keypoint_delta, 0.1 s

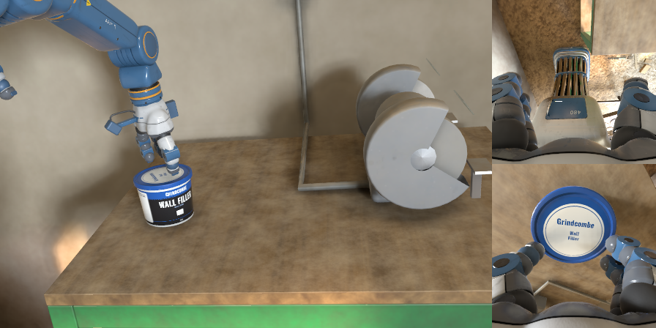R -200 345 984, 7 99 8, -48 -3 88, 71, tips 0 -47 116, 15 46 117, -15 46 117. L -451 143 805, 0 100 0, 99 0 -13, 115, tips 0 72 116, 15 -71 117, -15 -71 117. Camera 473, -4 36 93, 99 11 0

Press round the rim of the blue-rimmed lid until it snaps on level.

R498500502468501475543501506t500499500i501500500m500500500 L500500499
